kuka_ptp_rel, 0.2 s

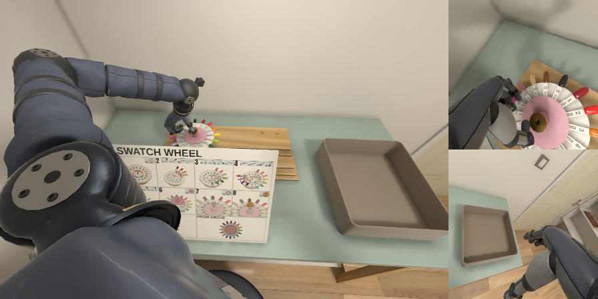R joints 103 52 -70 122 78 -98 67, 474 -183 417, 0 0 -100, 100 0 0, 96, tips 15 -12 123, 21 106 124, 4 106 125, -13 107 122, -28 104 102. L joints 90 82 -117 101 68 -79 135, 398 525 79, 9 -24 -97, 32 -91 26, 23, tips 14 -19 108, 17 -72 107, 6 -44 74, -10 -40 66, -22 -39 59. Torso joints 721. Base. Head 43 51. Camera 105 50 646, 46 42 -78, 68 -74 0

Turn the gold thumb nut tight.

R: PTP_REL {A1 -0.22, A2 0.32, A3 -0.03, A4 0.10, A5 -0.12, A6 0.26, A7 -0.16}
L: PTP_REL {A1 0.37, A2 -2.33, A3 -0.51, A4 -3.98, A5 1.78, A6 0.18, A7 -0.10}
L: GRIP(21.6)
L: SET_thumb({thumb_x -1.1, thumb_y -1.5, thumb_z -0.4})
SET_torso({t1 1.1})
SET_base({forward -0.2, left 0.0, turn_left 0.07})
